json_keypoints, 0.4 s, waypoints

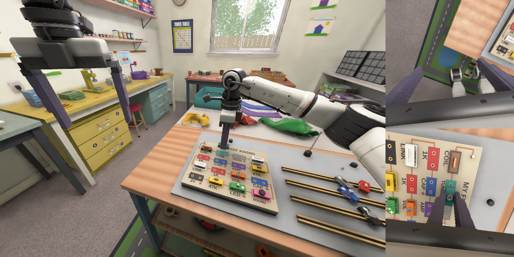R 541 -242 86, 0 0 -100, 85 -53 0, 19. L 487 147 277, 0 0 -100, 0 -100 0, 128. Base. Camera 157 -20 428, 83 -19 -53, -22 -97 0
{"right": {"points": [541.5, -241.7, 205.5, 524.4, -231.4, 85.6, 557.6, -252.1, 85.5]}, "left": {"points": [486.4, 146.7, 397.0, 486.6, 72.8, 277.0, 486.5, 220.8, 277.0]}, "base": [0.0, 0.0, 0.000]}

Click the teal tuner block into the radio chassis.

{"right": {"points": [541.8, -241.8, 204.1, 533.2, -236.2, 84.2, 550.3, -246.8, 84.1]}, "left": {"points": [486.4, 146.7, 396.9, 486.6, 72.7, 276.9, 486.5, 220.7, 276.9]}, "base": [-0.1, 0.0, 0.000]}
